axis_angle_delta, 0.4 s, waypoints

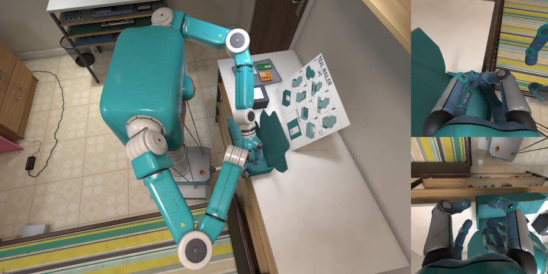R 335 -262 171, 11 13 -98, 55 82 17, 45, tips 0 -29 123, 29 0 123, 0 29 123, -29 0 123. L 428 -224 148, 27 -69 -67, -48 -70 53, 0, tips 0 6 117, 3 0 120, 0 -7 117, -5 0 117. Base. Camera 220 -542 1014, -1 46 -89, 100 0 -1

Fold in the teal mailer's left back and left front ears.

right position: 0.0 0.0 0.0; gripper: 4.5; thumb: 0.0 0.0 0.0; index: 0.0 0.0 0.0; middle: 0.0 0.0 0.0; ring: -0.1 0.0 0.0
left position: 0.0 0.0 0.0; gripper: 1.4; thumb: 0.0 0.7 0.2; index: 0.3 0.0 0.2; middle: 0.0 -0.6 0.3; ring: -0.6 0.0 0.3
base: 0.0 0.0 0.0
